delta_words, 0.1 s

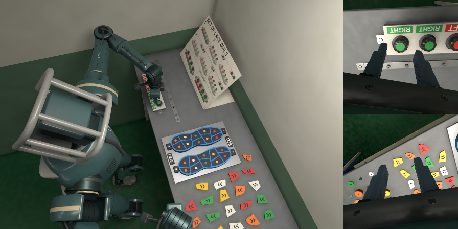R 32 845 26, 0 100 0, -4 0 100, 44. L -52 1061 645, 1 100 1, -3 -1 100, 44. Base. Camera 1156, 3 89 46, 100 -3 0

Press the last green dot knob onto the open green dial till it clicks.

R right 0 tipaway 0 L left 18 up 35 near 5 tipaway 0 B500500500
